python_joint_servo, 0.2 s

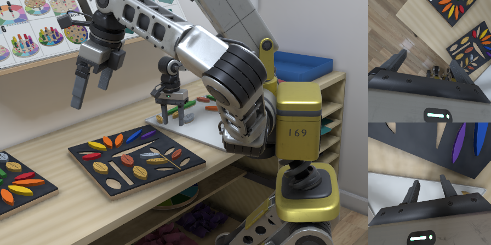R joints 102 70 -100 122 -86 89 -28, 364 -283 66, 0 1 -100, 98 -19 0, 51. L joints 7 131 30 100 -49 89 -156, 365 319 386, 40 -2 -91, -5 -100 0, 110. Torso joints 282. Base. Camera -46 1120 668, 24 -89 -38, -97 -23 -7
right.servo_j([1.777, 1.227, -1.738, 2.123, -1.496, 1.551, -0.495])
right.gripper.move(0.051)
left.servo_j([0.117, 2.286, 0.523, 1.741, -0.861, 1.556, -2.723])
left.gripper.move(0.110)
torso.move(0.282)
base.move(0.000, 0.000, 0.000)

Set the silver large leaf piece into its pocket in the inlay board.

right.servo_j([1.770, 1.344, -1.727, 2.074, -1.517, 1.582, -0.666])
